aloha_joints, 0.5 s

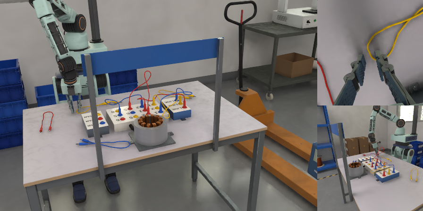R joints 36 53 25 120 -42 33 33, 341 -84 828, -26 5 -96, 19 98 0, 24. Torso joints 451. Base. Camera 1983 -203 1546, -86 31 -41, 35 94 -3
[0.636, 0.927, 0.432, 2.090, -0.730, 0.579, 0.567, 0.17, 0.451, 0.000, 0.000, 0.000]

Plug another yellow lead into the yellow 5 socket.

[0.688, 0.854, 0.517, 2.078, -0.612, 0.700, 0.557, 0.22, 0.452, 0.000, 0.000, 0.000]
